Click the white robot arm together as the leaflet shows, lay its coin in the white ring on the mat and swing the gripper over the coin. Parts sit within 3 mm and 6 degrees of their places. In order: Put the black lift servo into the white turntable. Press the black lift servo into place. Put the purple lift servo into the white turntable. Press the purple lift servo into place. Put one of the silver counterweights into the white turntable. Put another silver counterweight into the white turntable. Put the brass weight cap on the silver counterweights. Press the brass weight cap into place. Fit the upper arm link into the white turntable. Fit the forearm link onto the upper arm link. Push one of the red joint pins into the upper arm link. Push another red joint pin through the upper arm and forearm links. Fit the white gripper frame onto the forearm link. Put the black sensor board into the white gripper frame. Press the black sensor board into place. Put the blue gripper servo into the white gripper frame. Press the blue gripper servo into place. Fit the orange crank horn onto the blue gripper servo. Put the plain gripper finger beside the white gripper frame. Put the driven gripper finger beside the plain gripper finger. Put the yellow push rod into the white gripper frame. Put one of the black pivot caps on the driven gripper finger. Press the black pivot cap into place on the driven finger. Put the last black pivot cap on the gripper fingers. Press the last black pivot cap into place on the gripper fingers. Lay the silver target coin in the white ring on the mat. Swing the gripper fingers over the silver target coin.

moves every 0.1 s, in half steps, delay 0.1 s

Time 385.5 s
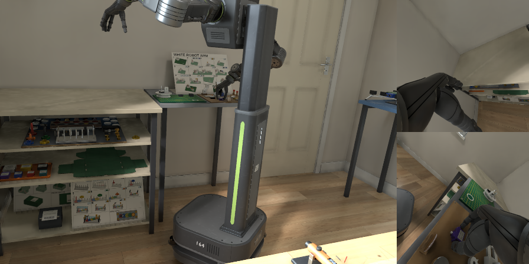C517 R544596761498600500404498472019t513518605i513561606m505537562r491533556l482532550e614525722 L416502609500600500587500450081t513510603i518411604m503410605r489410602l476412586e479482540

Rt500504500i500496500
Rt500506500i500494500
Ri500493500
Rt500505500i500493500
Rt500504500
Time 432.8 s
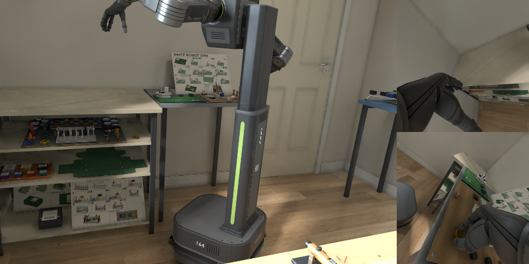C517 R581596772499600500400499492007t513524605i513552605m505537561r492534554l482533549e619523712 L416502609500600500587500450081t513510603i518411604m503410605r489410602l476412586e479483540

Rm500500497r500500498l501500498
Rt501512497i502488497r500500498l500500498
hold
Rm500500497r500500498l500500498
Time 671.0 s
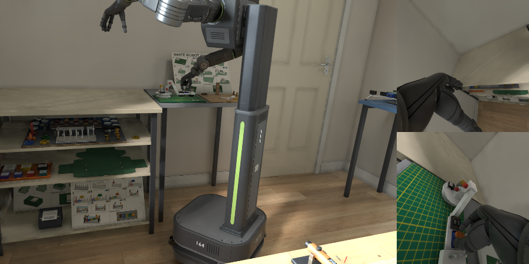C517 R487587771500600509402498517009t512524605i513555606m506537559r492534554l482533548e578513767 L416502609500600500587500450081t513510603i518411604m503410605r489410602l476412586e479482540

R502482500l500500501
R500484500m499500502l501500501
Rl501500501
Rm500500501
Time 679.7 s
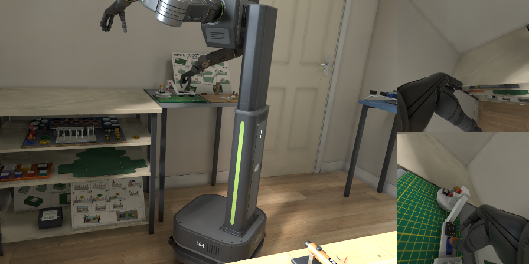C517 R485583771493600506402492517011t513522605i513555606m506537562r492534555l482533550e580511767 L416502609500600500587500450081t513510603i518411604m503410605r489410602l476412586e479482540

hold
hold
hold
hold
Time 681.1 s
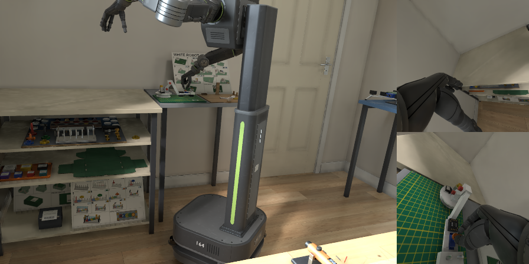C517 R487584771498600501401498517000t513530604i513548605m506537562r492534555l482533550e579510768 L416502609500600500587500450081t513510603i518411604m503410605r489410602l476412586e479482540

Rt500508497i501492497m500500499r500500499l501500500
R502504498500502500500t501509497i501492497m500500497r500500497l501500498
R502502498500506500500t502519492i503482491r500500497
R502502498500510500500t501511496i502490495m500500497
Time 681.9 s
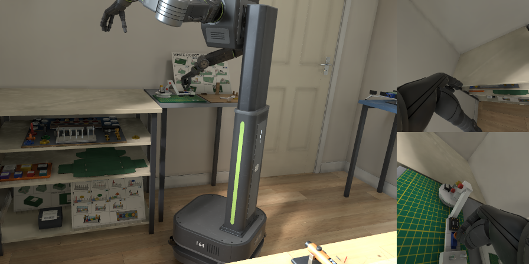C517 R487586771498600501402498522000t512534603i514541604m505537557r492533551l482533546e579512767 L416502609500600500587500450081t513510603i518411604m503410605r489410602l476412586e479482540

R502520500t501504499m500500498r500501498
R502522500t501504499m500501498l500501499
Rt501507498i500496499l500501499
R504522500t502509497i501495498r499501499
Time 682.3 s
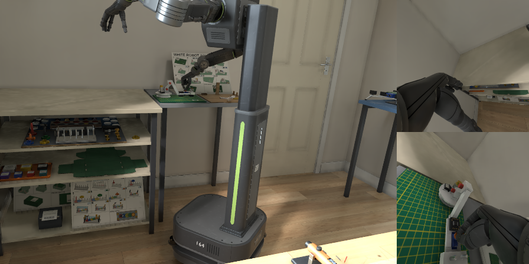C517 R486586771498600501403498522000t512534603i515541603m505538554r492534549l482534544e578512767 L416502608500600500587500450081t513510603i518411604m503410605r489410602l476412586e479482540

Rt502510497i501494498l500501499
Rt502511496i501493497
Rt502510496m500500499r500501499
Rt502509497i501494498
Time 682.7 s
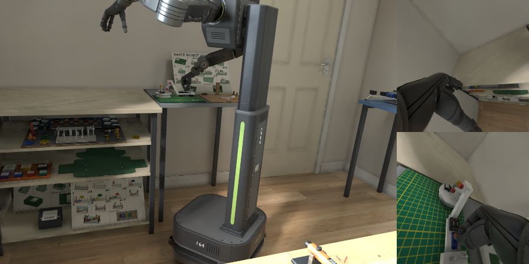C517 R486586771498600501403497522000t512534603i515541603m505538554r491535548l482535544e578513767 L416502608500600500587500450081t513510603i518411604m503410605r489410602l476412586e479482540

Rt502508497r500501499l500500499
hold
Rt502507498i501495498
Rt502506498i501498499
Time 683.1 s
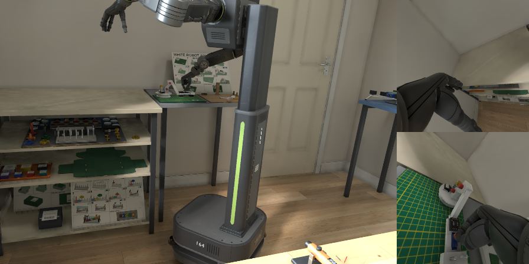C517 R486586771498600501403497522000t512533603i515540603m505538553r491536547l482535543e578513767 L416502608500600500587500450081t513510603i518411604m503410605r489410602l476412586e479482540

Ri500498499
hold
R506522499t502509497i501495498
R506522499t503513496i502491496
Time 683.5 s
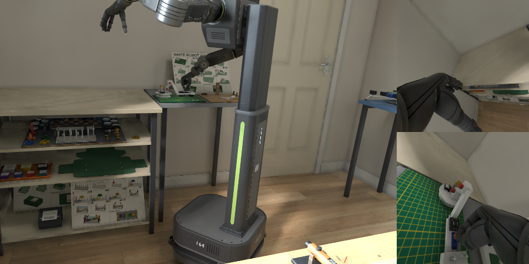C517 R486586771498600501403497522000t512533603i515541603m505538553r491536547l481535543e578513767 L416502608500600500587500450081t513510603i518411604m503410605r489410602l476412586e479482540

Rt503514495i502490495
Ri501489495
Rt502512496i500491496
hold
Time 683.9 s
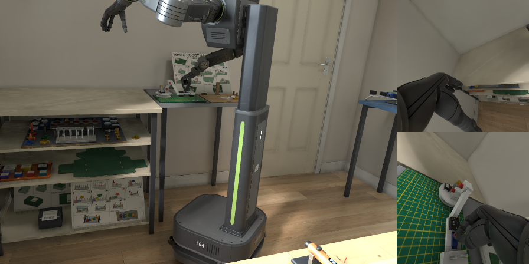C517 R487586771498600501403497523000t512534603i517540603m505538553r491536547l481535543e578513767 L416502608500600500587500450081t513510603i518411604m503410605r489410602l476412586e479482540

Rt502509497i499494498
Rt502507498i498496499
Rt502505498i498498499
R504520500t502502500i498502501m500500501l500500501
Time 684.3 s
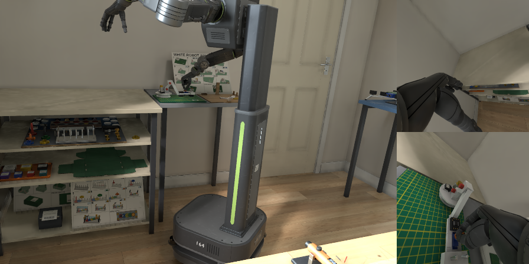C517 R486586771498600501403497522000t510534603i516539603m505538553r491536547l481535543e578513767 L416502608500600500587500450081t513510603i518411604m503410605r489410602l476412586e479482540

R506512503t503501500i499504501m500499502r500499501
R506504505m500499503r500499502l501499502
R506496505t503500500i499505501m500499503r500499503l501499503e499488506
R504490504t503502500i499503501m500500503
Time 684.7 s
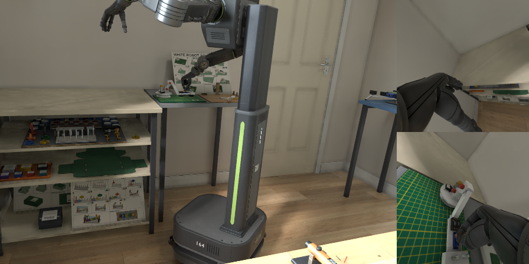C517 R487586771498600501403498522000t511533604i515541603m505537555r491535549l482534544e579513767 L416502608500600500587500450081t513510603i518411604m503410605r489410602l476412586e479482540

R502482504t502506498i500499500m500500501
R502476500t502510497i501493498m500500499r500500499l500500499
R502476498t501497501i499504501m500500505r500499505l500499504
R502482498
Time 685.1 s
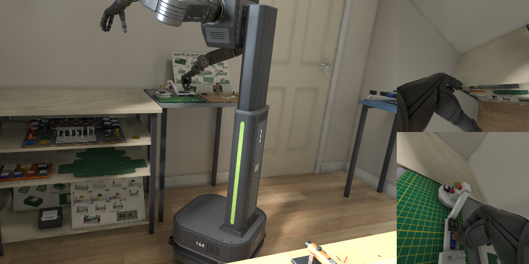C517 R487584771498600501403498522000t512535603i514543604m505537556r491535550l482534545e579510768 L416502609500600500587500450081t513510603i518411604m503410605r489410602l476412586e479482540

hold
hold
Rm500500501
Rt500495500i499505500
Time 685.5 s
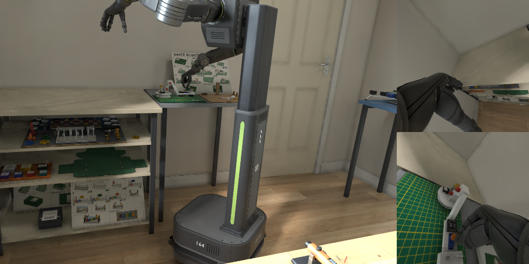C517 R487582771499600501403498522000t513531604i513548605m505537562r492534555l482533550e579509768 L416502609500600500587500450081t513510603i518411604m503410605r489410602l476412586e479482540

R502496500t500490500i499510500
R502492498t500488500i499512500
R502490498
R502490498
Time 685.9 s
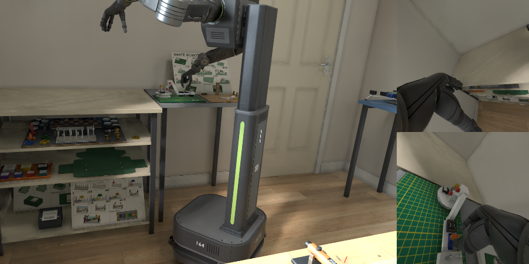C517 R487582771499600501403498522013t513521604i513557605m505537562r492534555l482533550e579509768 L416502609500600500587500450081t513510603i518411604m503410605r489410602l476412586e479482540

hold
Rt500499500
hold
R502500500
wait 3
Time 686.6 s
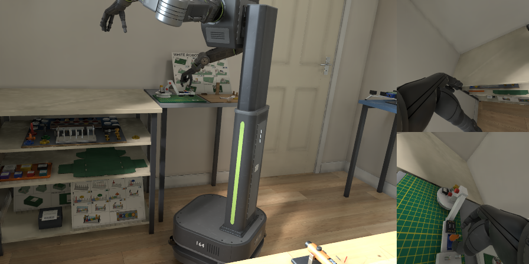C517 R487581771498600501403498522018t512518604i512560605m505537562r492534555l482533550e580508769 L416502609500600500587500450081t513510603i518411604m503410605r489410602l476412586e479482540

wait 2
R500500500502520500500t500498500i500502500
R500498502502540498500
R500498504504558498500
R497498506504566498500
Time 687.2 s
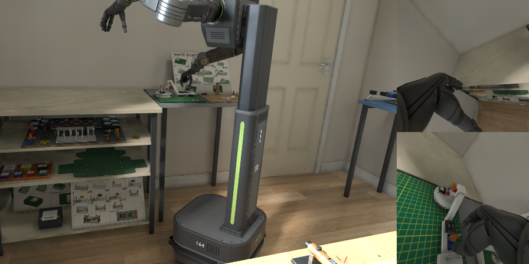C517 R487581771499600501406499533020t512517604i513562605m505537562r492534555l482533550e580510768 L416502609500600500587500450081t513510603i518411604m503410605r489410602l476412586e479482540

R497500506504570500500
R498500504504570498500
R498502504504570498500
R500504502504568496500
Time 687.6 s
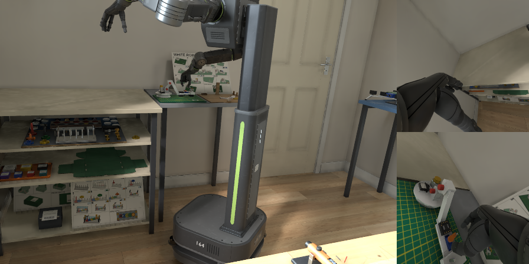C517 R486581772501600503424499565020t512517604i513562605m505537562r492534555l482533550e578518763 L416502609500600500587500450081t513510603i518411604m503410605r489410602l476412586e479482540

R500508502504556498500
R500510500504540498500
R502508500502524498500
R502504500
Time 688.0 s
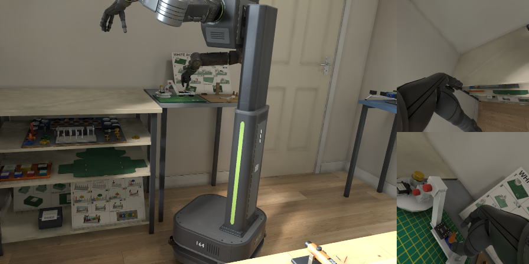C517 R486582773503600504445498584020t512517604i512562605m505537562r492534555l482533550e573526758 L416502609500600500587500450081t513510603i518411604m503410605r489410602l476412586e479482540

hold
R502500500
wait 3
R502506500
R502514500
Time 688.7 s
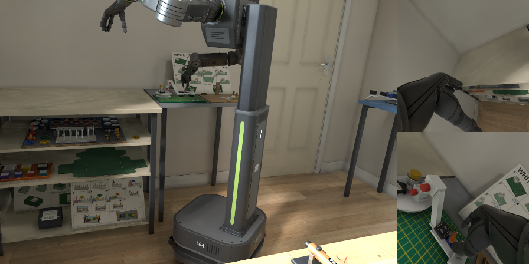C517 R486583773504600504448499586020t512517604i512562605m505537562r492534555l482533550e572527757 L416502609500600500587500450081t513510603i518411604m503410605r489410602l476412586e479482540

R502524498
R502528498
R502528498
R502522500
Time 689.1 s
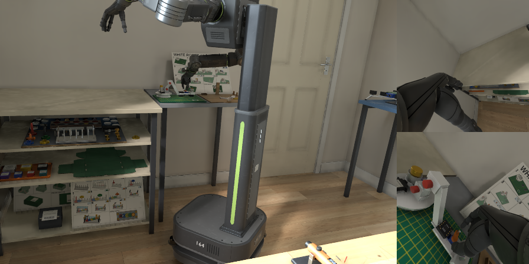C517 R486586772504600504448499585020t512517604i512562605m505537562r492534555l482533550e572529756 L416502609500600500587500450081t513510603i518411604m503410605r489410602l476412586e479482540

R502514500502500502500
hold
hold
hold
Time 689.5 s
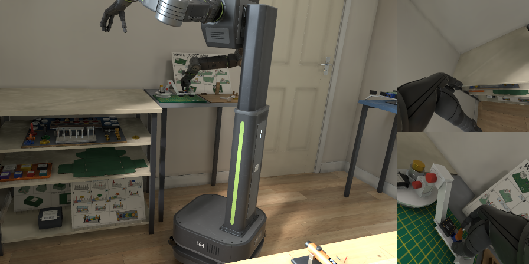C517 R486588773503600504448498585020t512517604i512562605m505537562r492534555l482533550e572530755 L416502609500600500587500450081t513510603i518411604m503410605r489410602l476412586e479482540

hold
Rt500505500i500496500
hold
Rt500505500i500496500
Rt500504500i500496500
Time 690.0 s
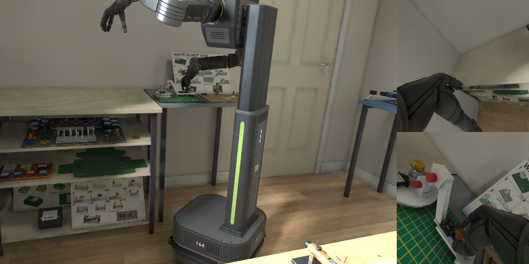C517 R486589772503600505448498586016t512520604i513560605m505537562r492534555l482533550e572530755 L416502609500600500587500450081t513510603i518411604m503410605r489410602l476412586e479482540

Rt500504500i500496500
Rt500504500i500496500
Rt500502499i500498499
Rt501508498i501492498m500500498r500500499l501500499
Rt501514496i502486496m500500497r500500497l501500498
Rt502516495i503485495
Rt501516495i502485495m500500497l501500498
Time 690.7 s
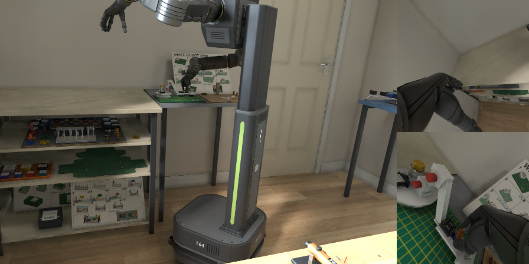C517 R486589772503600505448498586010t512523604i513555605m506537560r492534554l482533549e572530755 L416502609500600500587500450081t513510603i518411604m503410605r489410602l476412586e479482540

Rt502516495m500500497r500500498l500500498
Rr500500498
Rt503511497i502490498m500500497r500500498l500500498
Rt503507499i501494499r500500498
Rm500500498r500500498l500501498
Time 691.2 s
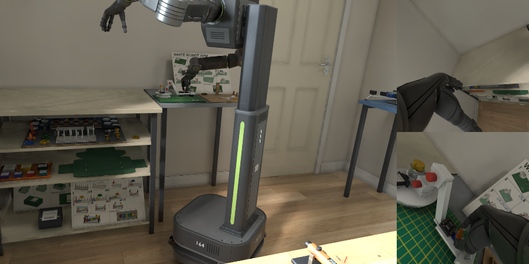C517 R486589773503600505448498585010t511524604i513555605m506537557r492534551l482533546e572530755 L416502609500600500587500450081t513510603i518411604m503410605r489410602l476412586e479482540

Rm500501498r500501498
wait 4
R502498500t500509498i501492498r500501499l500501499
R502496500
Rm500500499
Ri501491498r500501499
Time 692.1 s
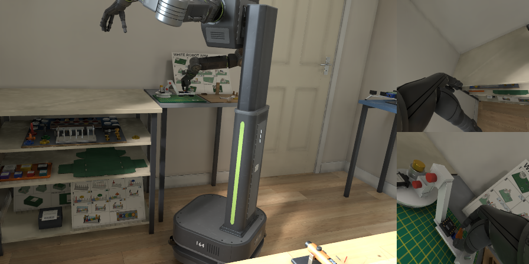C517 R486588772503600505448498585011t512523605i513556605m506538554r492535548l482535543e572530755 L416502609500600500587500450081t513510603i518411604m503410605r489410602l476412586e479482540

Rt502510498
Rt502507498i501494498
hold
Rm500500501
Rr500500501
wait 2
R502496500
R502494500
hold
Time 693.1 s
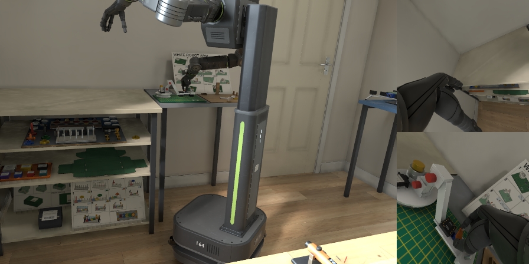C517 R486588773503600505448498585011t512523604i513556605m506538554r492536548l482535543e572529755 L416502609500600500587500450081t513510603i518411604m503410605r489410602l476412586e479482540

Rt502509498i501492499
Rt502511497i501490498r499500499
Rt502513497i502488497m500500499
Rt502514496i502487496
Rt502516495i502485495
hold
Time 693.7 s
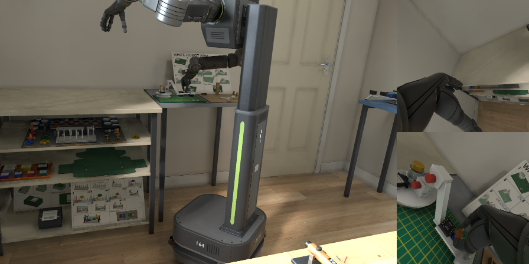C517 R486588773503600505448498585011t513523604i513556605m506538553r491536547l482535543e572529755 L416502609500600500587500450081t513510603i518411604m503410605r489410602l476412586e479482540

Rt502516495
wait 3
R502494500e497494506
hold
hold
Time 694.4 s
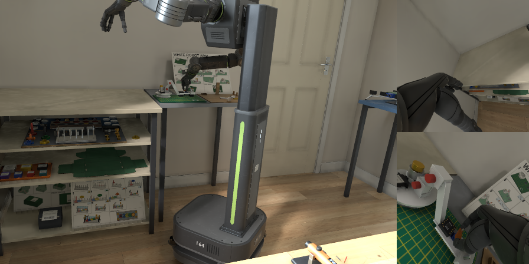C517 R486588773503600505448498585010t512524604i512555605m506538553r491536547l482535543e572529755 L416502609500600500587500450081t513510603i518411604m503410605r489410602l476412586e479482540

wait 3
R500494498
R500492498
hold
hold
R502494500
hold
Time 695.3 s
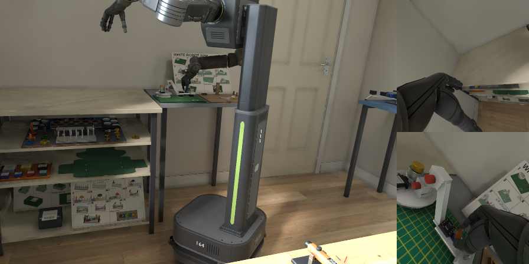C517 R486587773503600505448498585010t512523604i512555605m506538553r491536547l482535543e572529756 L416502609500600500587500450081t513510603i518411604m503410605r489410602l476412586e479482540

hold
R502494500
R502492500
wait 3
R500494498
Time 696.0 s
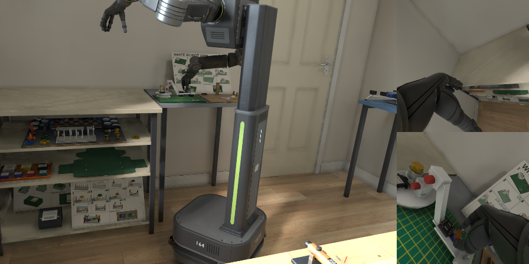C517 R486587773503600505448498585010t513523604i512555605m506538553r491536547l482535543e572528756 L416502609500600500587500450081t513510603i518411604m503410605r489410602l476412586e479482540

Rt502517495i502485495
Rt501510497i502490497 L502498500
Rt501509498i501492498
Rt501510497i501490497
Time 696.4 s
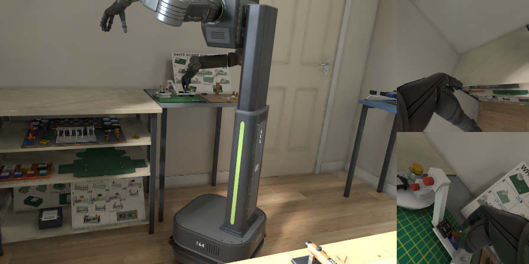C517 R486586773503600505448498586004t513528603i513551604m506538553r491536547l482535543e572528756 L416502609500600500587500450081t513510603i518411604m503410605r489410602l476412586e479482540

Rt502512496i502489496
Rt502513496i502488496
hold
Rt501507498i501493498m500500502r500500501l500500501
Rt501497500i500503500m500499504r501499504l501499503
Rt501490501i500509501m500498507r500499505l500499504
Rt501489501i500510501m499499507
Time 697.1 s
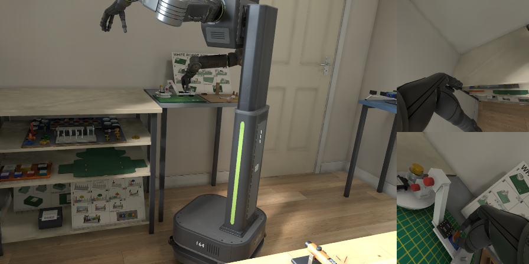C517 R486586773503600505448498586005t512527603i513553605m506537555r492535550l482534545e572528756 L416502609500600500587500450081t513510603i518411604m503410605r489410602l476412586e479482540

Rt501488501r500500502
Rt501489501m500501503r500500502l500500501
Rt501490501l500500501
Rm500500501r500500502
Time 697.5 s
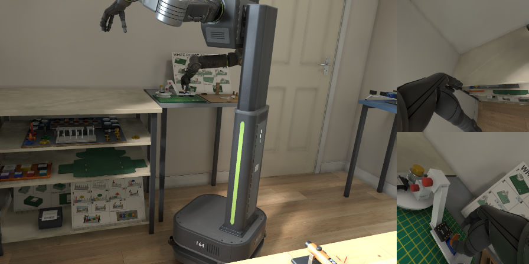C517 R486586772503600505448498586019t513518604i513562606m505537562r491535553l481534548e572528756 L416502609500600500587500450081t513510603i518411604m503410605r489410602l476412586e479482540

Rl501500501
Rt499494500i500499500
Rr500499501
Rt498496500l500500501
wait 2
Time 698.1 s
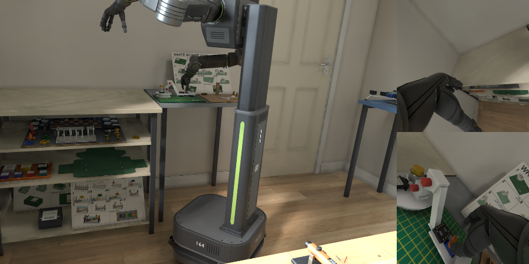C517 R486586772503600504448498586022t514515604i513561606m505536562r491534555l482534549e572528756 L416502609500600500587500450081t513510603i518411604m503410605r489410602l476412586e479482540

Rt498498501l500499501
hold
Rt497499501
Rt497499500
Rl501500500
hold
Rt497499500
R504504504500496500500
R503504508500494500500
R501504514500490500500t497500500
R498504518502488500500
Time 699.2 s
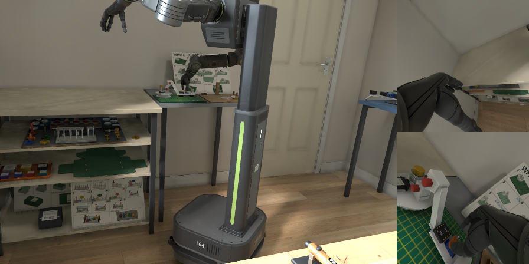C517 R485586772503600504447498585021t513515605i513561606m505536562r491534555l482533550e572528756 L416502608500600500587500450081t513510603i518411604m503410605r489410602l476412586e479482540

R498504518502486500500
R498504518502486500500t498501500
R501504514500488500500
R501502510t498502500
